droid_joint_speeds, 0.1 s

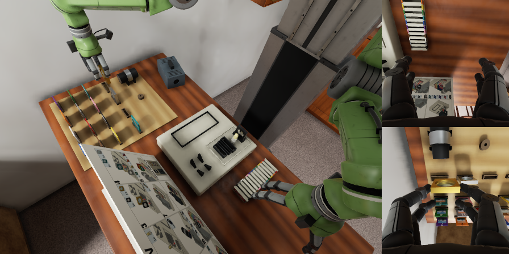R joints 29 15 31 44 35 -110 -84, 518 -441 119, 1 -1 -100, 0 100 -1, 51, tips 18 -33 147, 18 34 147, -18 29 146, -18 -29 146. L joints 20 -18 29 97 54 -140 -56, 382 304 151, 0 0 -100, -1 100 0, 126, tips 18 74 147, 18 -74 147, -18 -74 147, -18 74 147. Torso joints 811. Base. Camera 628 192 623, -39 -38 -83, -78 63 8

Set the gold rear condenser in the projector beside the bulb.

[-0.37, -0.84, 0.38, 0.93, 0.26, -0.61, 0.69, 0.71, 0.000, 0.000, 0.000, 0.000, 0.000, 0.000, 0.000, 0.000, 0.000, 0.000, 0.000, 0.000, -0.01, 0.01, -0.01, 0.00, -0.01, 0.01, 0.00, 0.00, 0.000, 0.000, 0.000, 0.000, 0.000, 0.000, 0.000, 0.000, 0.000, 0.000, 0.000, 0.000, 0.002, 0.000, 0.000, 0.00]
